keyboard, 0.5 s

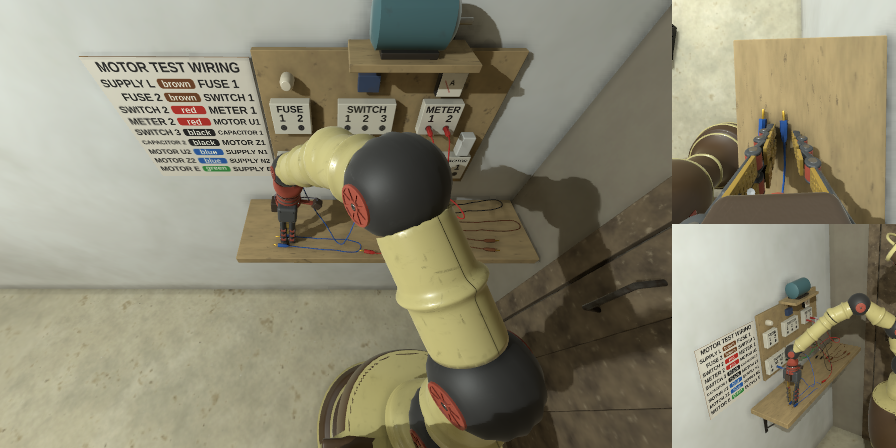R -152 719 483, -14 99 0, -2 0 100, 25. Base. Camera 742, 0 81 59, 100 0 0

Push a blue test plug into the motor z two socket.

> x25
